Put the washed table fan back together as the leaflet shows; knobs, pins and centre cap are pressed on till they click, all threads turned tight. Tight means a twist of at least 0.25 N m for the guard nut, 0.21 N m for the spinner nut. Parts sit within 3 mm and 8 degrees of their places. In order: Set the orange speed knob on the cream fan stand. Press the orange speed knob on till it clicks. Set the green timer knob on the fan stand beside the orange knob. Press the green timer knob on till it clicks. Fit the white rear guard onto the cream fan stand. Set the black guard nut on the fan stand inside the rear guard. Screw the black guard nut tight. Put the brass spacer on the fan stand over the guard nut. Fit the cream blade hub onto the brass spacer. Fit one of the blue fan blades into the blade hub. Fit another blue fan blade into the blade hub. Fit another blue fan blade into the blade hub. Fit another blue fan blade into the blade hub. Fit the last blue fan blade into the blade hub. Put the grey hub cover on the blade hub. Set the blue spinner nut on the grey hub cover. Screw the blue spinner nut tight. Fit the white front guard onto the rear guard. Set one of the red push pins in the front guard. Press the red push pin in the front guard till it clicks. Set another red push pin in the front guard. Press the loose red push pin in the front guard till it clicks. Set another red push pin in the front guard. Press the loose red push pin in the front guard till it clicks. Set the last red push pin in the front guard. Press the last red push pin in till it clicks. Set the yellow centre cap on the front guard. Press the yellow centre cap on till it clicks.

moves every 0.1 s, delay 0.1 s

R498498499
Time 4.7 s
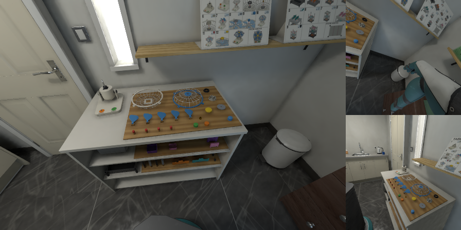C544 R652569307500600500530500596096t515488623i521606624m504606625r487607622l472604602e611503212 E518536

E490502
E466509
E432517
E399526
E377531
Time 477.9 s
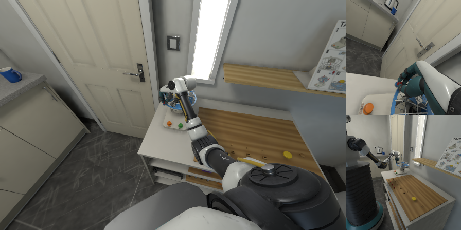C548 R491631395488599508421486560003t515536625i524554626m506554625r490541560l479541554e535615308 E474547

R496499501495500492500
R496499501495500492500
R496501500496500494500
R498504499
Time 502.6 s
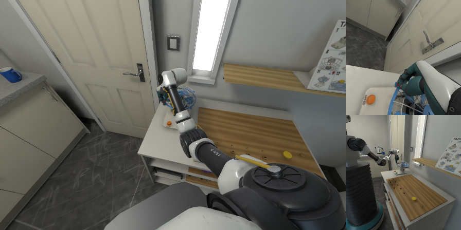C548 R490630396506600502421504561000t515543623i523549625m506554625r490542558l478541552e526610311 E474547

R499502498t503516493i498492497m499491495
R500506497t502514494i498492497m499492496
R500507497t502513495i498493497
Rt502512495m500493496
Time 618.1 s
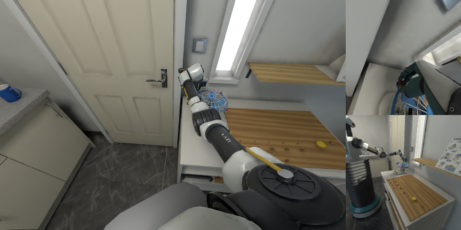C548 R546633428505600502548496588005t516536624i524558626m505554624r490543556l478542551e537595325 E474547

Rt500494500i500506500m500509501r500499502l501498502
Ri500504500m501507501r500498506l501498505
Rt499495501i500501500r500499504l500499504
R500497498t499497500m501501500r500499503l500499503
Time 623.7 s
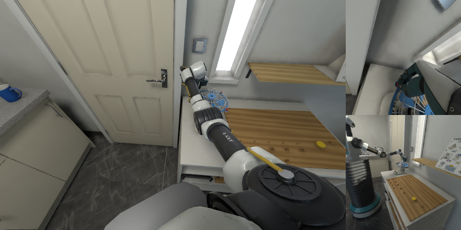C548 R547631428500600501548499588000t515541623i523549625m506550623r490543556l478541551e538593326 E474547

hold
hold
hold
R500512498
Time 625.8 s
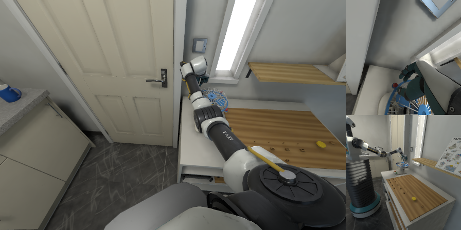C549 R547624427500600500548500588024t515527624i524567625m506567625r490540565l478539557e538592327 E474547

Rr500500501
R499498498l501500502
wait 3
R499498498
hold
R499498498
hold
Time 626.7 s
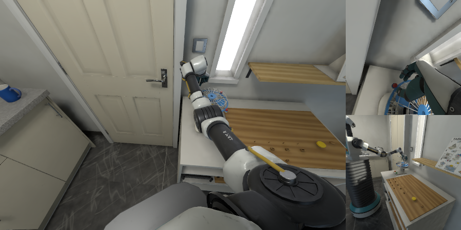C549 R546624427500600500548500588026t515527624i523567625m506567625r490540566l479539559e538592326 E474547

hold
R508489495t500487500i500512500m500513500
R518480491t500486500i500514500m500514500
R535471486t500488500
R546472482
R555480478
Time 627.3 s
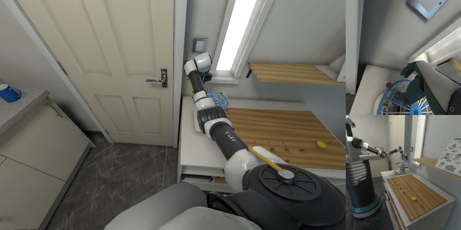C549 R552619425500600500548500588051t515514624i523580625m506580625r490540566l479539559e543593326 E474547

R559490476
R561496476
R561499477
R559505477
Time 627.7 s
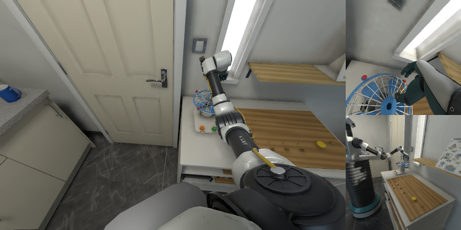C549 R577614417500600500548500588054t515512624i523581625m506581625r490540566l479539559e568597319 E474547

R556514477
R551527479
R544539483
R533550487
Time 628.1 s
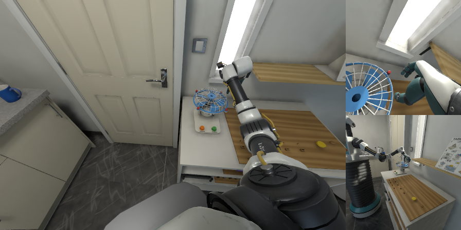C549 R595620410500600500548500588054t515512624i523581625m506581625r490540566l479539559e584596311 E474547

R524556490
R517560492
R513559493
R510552494
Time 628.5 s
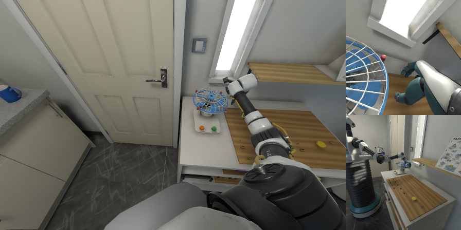C548 R606640406500600500548500588054t515512624i523581625m506581625r490540566l479539559e590599304 E474547

R508541495
R505522497
R501508498
hold
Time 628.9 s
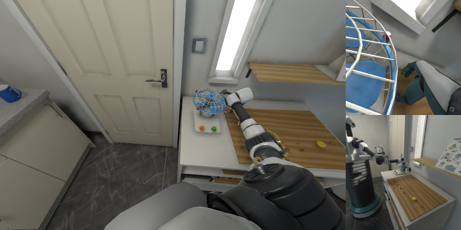C549 R609657405500600500548501588054t515512624i523581625m506581625r490540566l479539559e586604303 E474547

hold
hold
B499498498
B497494495
B494488490
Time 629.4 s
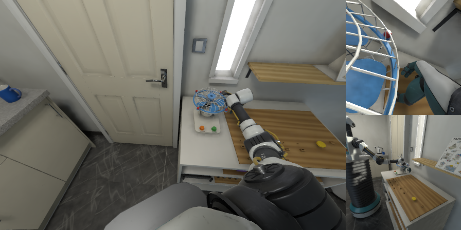C549 R609657405500600500548500588054t515512624i523581625m506581625r490540566l479539559e587604303 E474547

B491483486
B488479483
B486475480
B485471476
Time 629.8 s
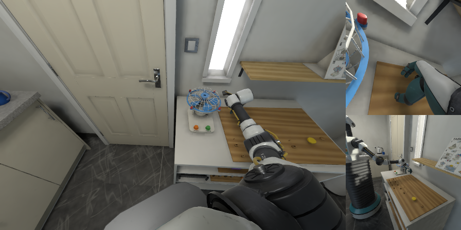C549 R610657405500600500548500588054t515512624i523581625m506581625r490540566l479539559e586604303 E474547

B483468473
B481466471
B480464470
B479462468
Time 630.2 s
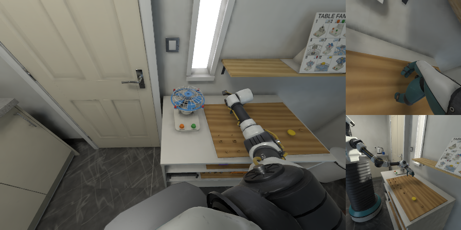C549 R609657405500600500548500588054t515512624i523581625m506581625r490540566l479539559e589604302 E474547

B478461467
B478461467
B479462468
B479463469
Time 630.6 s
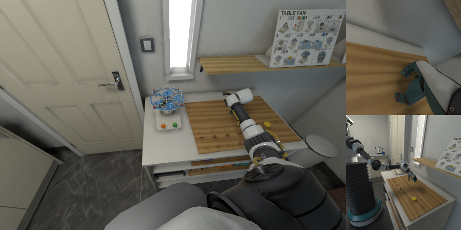C549 R609657405500600500548500588054t515512624i523581625m506581625r490540566l479539559e589604302 E474547

B480464471
B482467473
B484470475
B485473477
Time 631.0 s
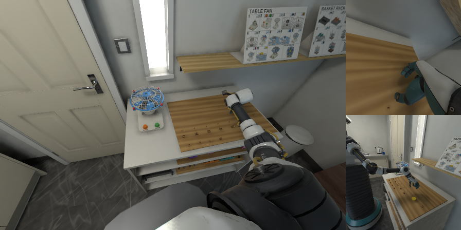C549 R609657405500600500548500588054t515512624i523581625m506581625r490540566l479539559e587604302 E474547

B487476480
B490481484
R499498499 B492485488
B495490492
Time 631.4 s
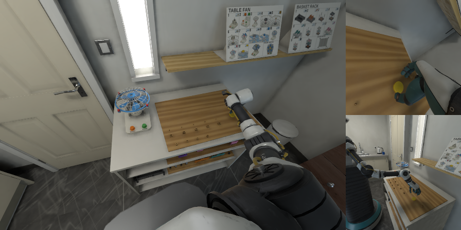C548 R609657405500600500548500588054t515512624i523581625m506581625r490540566l479539559e585604303 E474547

B497495496
hold
hold
hold
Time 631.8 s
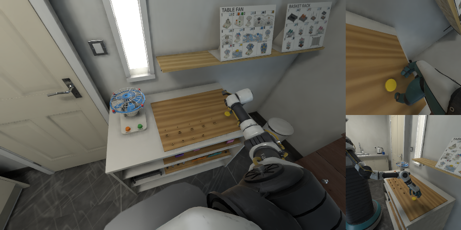C549 R609657405500600500548500588054t515512624i523581625m506581625r490540566l479539559e585604303 E474547

hold
hold
R497508500
R494517501
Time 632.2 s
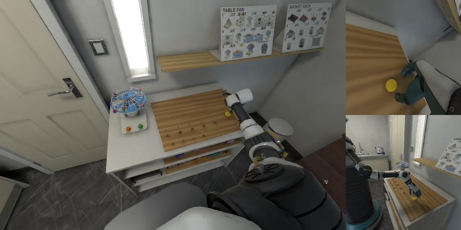C549 R609657405500600500548500588054t515512624i523581625m506581625r490540566l479539559e585604303 E474547

R492523502
R494521501
R496519500
R498516499
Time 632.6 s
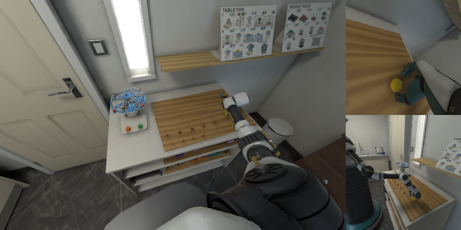C549 R607666406500600500548500588054t515512624i523581625m506581625r490540566l479539559e579607306 E474547

R499509499
R500503498
hold
Rt500507500i500495500m500495500
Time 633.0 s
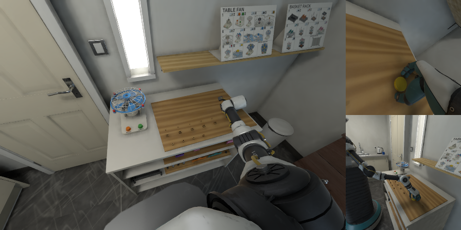C549 R607670406500600500548500588054t515512624i523581625m506581625r490540566l479539559e577607307 E474547

R499497498
Ri500495500m500495500
Rt500504500i500496500m500495500
Rt500503500i500496500m500495500
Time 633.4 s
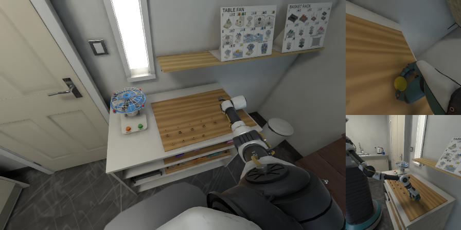C549 R607670406500600500548500588042t515519624i523576625m506576625r490540566l479539559e577607307 E474547

Rt500503500i500496500m500495500
Rt500499500i500496500m500495500
Rt500503499i500499500m500499499
Rt500510498i500498499m500497498r500500498l500500498
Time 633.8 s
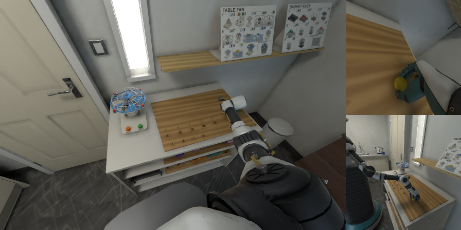C549 R607670406500600500548500588038t515519625i523572625m506571626r490540566l479539559e577607307 E474547

Rt501516497i500496499m500496498r500500497
Ri500494499m500494498l501500497
Ri499493499m500493498r500500497
Rr500500497l501501498
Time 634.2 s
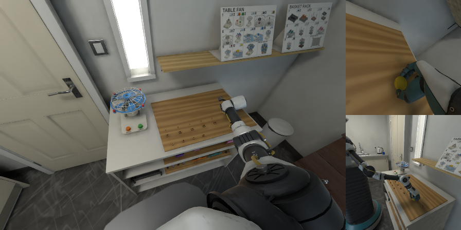C549 R607670406500600500548500588035t515522624i524573625m506572625r490540563l479539557e577607307 E474547

Rl500500498
Rr500500497l500500498
hold
R499493498r500501497l500501498
R499484498
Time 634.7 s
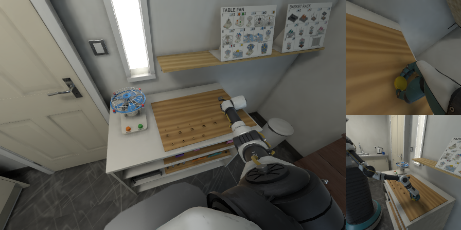C549 R607670406500600500548500588035t515522624i523572625m506571625r490540559l479540554e577607306 E474547

R499471499
R499460499r500501498l500501498
R489454498500499500500
R473453496500498500500
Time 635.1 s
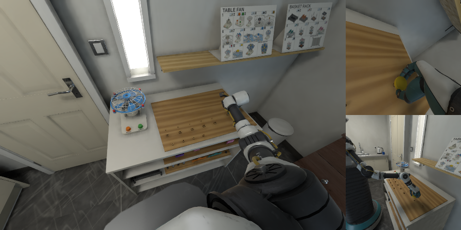C549 R607660406500600500548500588035t515522624i523572625m506571625r490541557l478541552e581606304 E474547

R456455495500496500500r499501499
R446458495500495500500
R441462495500495500500
R438463495499495501500
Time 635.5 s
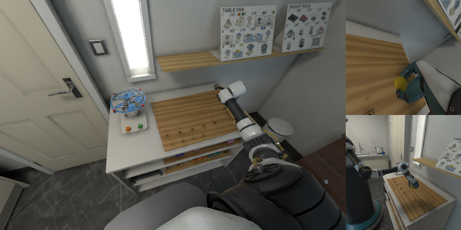C548 R588642405500600501543499590035t515522624i523572625m506571625r490542556l478541551e584606302 E474547

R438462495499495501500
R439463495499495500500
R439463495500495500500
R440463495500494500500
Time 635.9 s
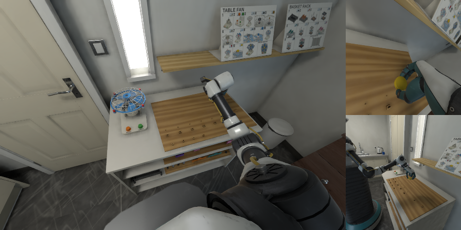C549 R566629403500600500537500593035t515522624i523572625m506571625r490542556l478541551e572610306 E474547

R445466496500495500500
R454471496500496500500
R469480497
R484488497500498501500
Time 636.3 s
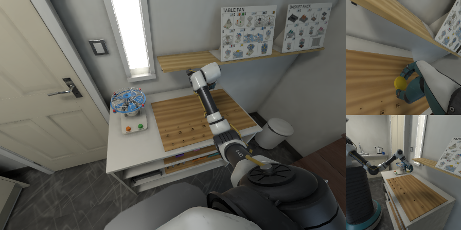C549 R549618402500600500532500595023t516529623i523568624m506567623r490542556l478541551e557611311 E474547

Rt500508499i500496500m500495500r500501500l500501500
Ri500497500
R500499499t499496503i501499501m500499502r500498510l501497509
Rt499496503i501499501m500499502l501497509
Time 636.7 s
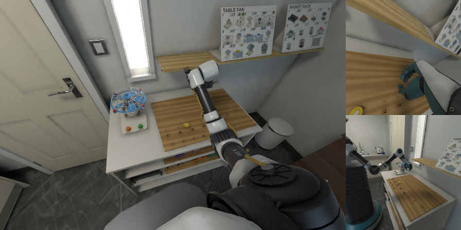C549 R548618401499600500531500595013t516536622i523564624m506563624r490542558l478541553e556611311 E474547

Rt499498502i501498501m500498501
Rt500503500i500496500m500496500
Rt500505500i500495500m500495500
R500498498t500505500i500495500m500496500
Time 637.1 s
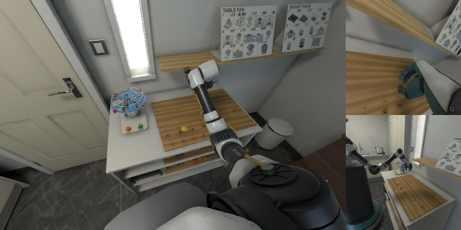C549 R547618402499600500531500595012t515534624i524562625m506560625r490540566l479539560e556611311 E474547

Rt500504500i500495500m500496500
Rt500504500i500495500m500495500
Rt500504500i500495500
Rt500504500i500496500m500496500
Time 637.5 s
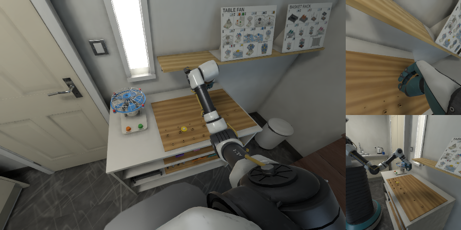C549 R548618401499600500531500595001t515539624i524556625m506554625r490540566l479539560e556611311 E474547

Rt500498501i501504502m500496498
Rt499481503i501522504m499489487
Rt500468503i497537502m499486467
Rt501462500i494539498m500492459
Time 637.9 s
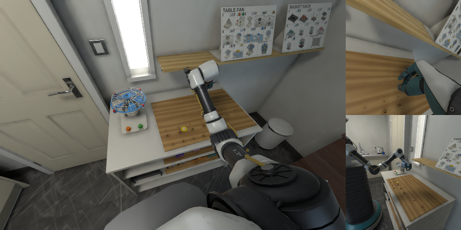C549 R548618401499600500531500595010t515531627i525567629m506545617r490540566l479539560e556611311 E474547

Rt500463496i491526496m501501467
Ri494518495m502505482
Ri496509497
Rm500502497
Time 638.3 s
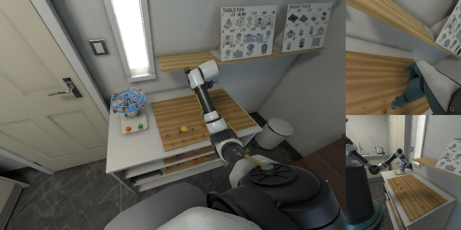C549 R548618401499600500531500595069t515489623i516604624m506543576r490540566l479539560e556611311 E474547

hold
R499499498500499500500t501508501i500496501
R496505494499494504500t501516501i500489501
R492512488498488509500t500515501i500488501
R489518484497483513500t500512500i500487500
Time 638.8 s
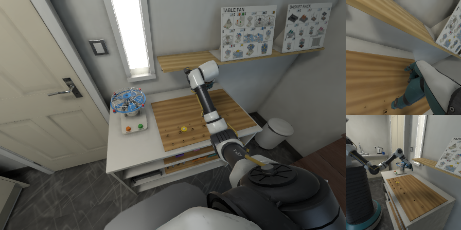C549 R547619401497600499527502596056t516500624i515597625m506544574r490540566l479539560e560612309 E474547

R488520482496481514500t500513500i500487500
R487520482496480514500t500507500i500487500
R487519482497481514500t500506500i500494500
R487520482497481515500t500499500i500499500
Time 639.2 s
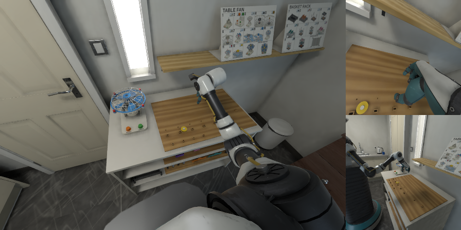C548 R542627394481598492503509600036t515512624i515581625m506544574r490540566l479539560e574612303 E474547

R487520483496481515500t500504500i500496500m500500499l500500499
R487520483496480515500t500501500i500497500m501500500l501500500
R487520484496481514500t500503500i500495500
R487520484497481514500i499500500
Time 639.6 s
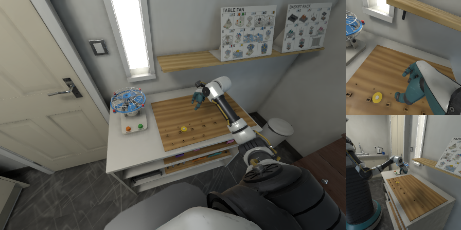C548 R537634389468593482479512597032t515514624i515578625m506544574r490540566l479539559e582609300 E474547

R487521484497481514500i500501500
R486521484497481515500m499500500
R486521484496481514500
R486521484496481514500
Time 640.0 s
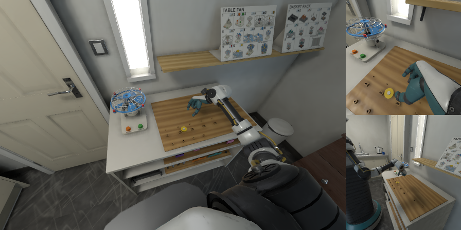C548 R532642382458585469454510588031t515515624i515578625m507544574r490540566l479539560e585608299 E474547

R486521484496481514500
R487522485497482514500
R489523487497483512500
R492525490498488508500
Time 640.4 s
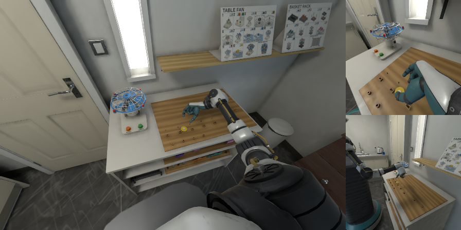C548 R526651375453574452431503572031t515515624i515579625m506544574r490540566l479539560e576610304 E474547

R494527493499494504500
R497528495
R499526498
R500517499
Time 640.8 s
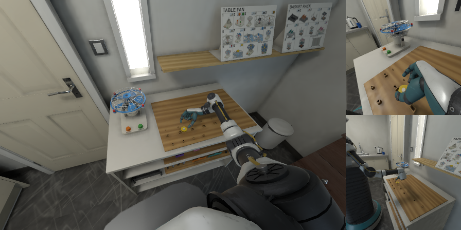C549 R525661373452570447425500567031t515515624i515579625m506544574r490540566l479539560e571611306 E474547

hold
hold
hold
hold
hold
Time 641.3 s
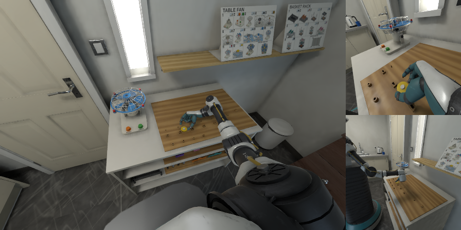C549 R525665373453570447426500567031t515515624i515579625m506544574r490540566l479539560e568612307 E474547

hold
hold
R500498499
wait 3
R499504499
R499510499500500499500
R499512499
R499510500
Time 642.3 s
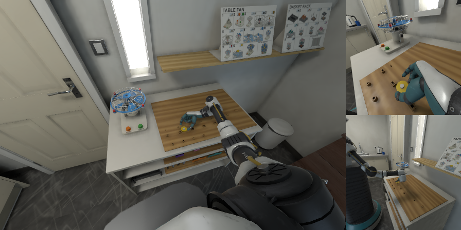C548 R525667373453571447426500567031t515515624i515579625m506544574r490540566l479539560e566611308 E474547

R499507499
R499506499
R499504498
R500504498
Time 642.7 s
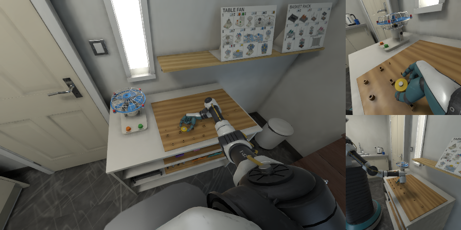C549 R525672374453571447426501567031t515515624i515579625m506544574r490540566l479539560e563610310 E474547

hold
R500501498499500500500l499500501
Rl499500501
hold
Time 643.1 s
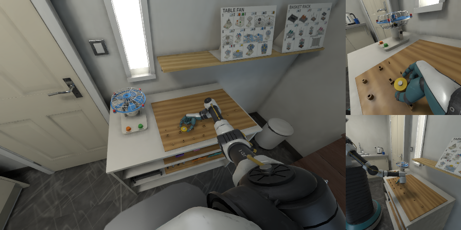C548 R525672374454571447425501567031t515515624i515579625m506544574r490540566l480539559e563610311 E474547

hold
Rl499500501
R499499497
hold
Rt500505500i500495500l500500501
hold
Rt500505500
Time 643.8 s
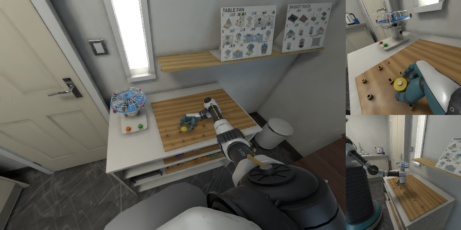C548 R525672374454571447426501567027t515518625i515576625m506544574r490540566l479539559e562610311 E474547

Rt500504500i500496500
Rt500504500i500496500
Rt500502500i500497500
Rt500505499i500495499m500500497r500500497l500501498
hold
Rt500507499i500493499m500500497r500500497l500500497
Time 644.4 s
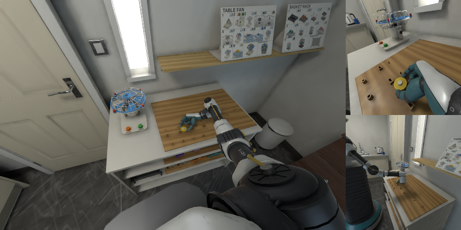C549 R524672374453571447425501567023t515521625i515573625m506544572r490540564l479540557e562610311 E474547

R500498497m500500497r500500497l500500498
Rm500500497l500501498
Rm500500497r500501497l500501498
Rt500504499i501495499
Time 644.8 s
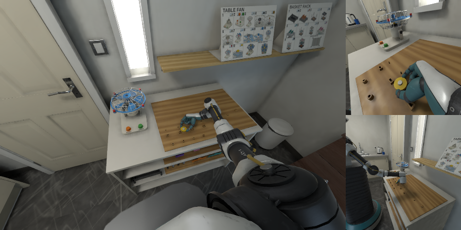C549 R525672374453570447425501567022t515521625i515573625m506544568r490541560l478541554e562610311 E474547

Rr500501499
R500496498
R500494498
R499492498
R499493499
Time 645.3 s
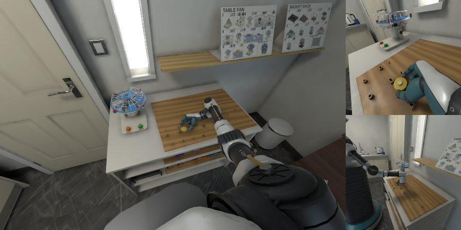C549 R525671374453570447426501567023t515520624i515573625m506544567r490541560l478541554e563610310 E474547

hold
hold
hold
R499491498
R499484498
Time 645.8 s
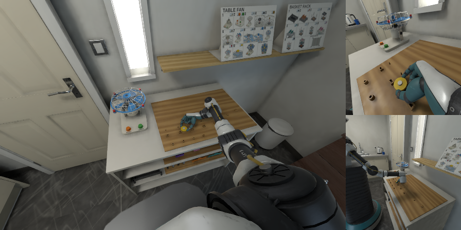C549 R525671374453570447426501567023t515520624i515573625m506544567r490541560l478541554e564611310 E474547

R500480499
R500481500501500499500
R500486500506499497500
R499490499512497494500
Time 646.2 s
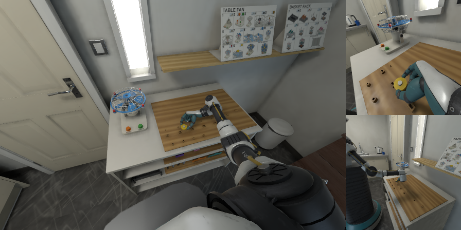C549 R525665374454571447425501567023t515520624i515573625m506544567r490541560l478541554e568611307 E474547

R498494498517496492500
R498495498519496492500
R498496498519496491500
R499496498519496491500
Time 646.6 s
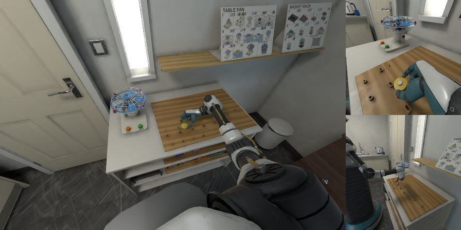C549 R525663375463585462422495563023t515520624i515573625m506544567r490541560l478541554e573615300 E474547

R498496498520496491500
R499497498520495491500
R498497498520495491500
R498497498519496491500
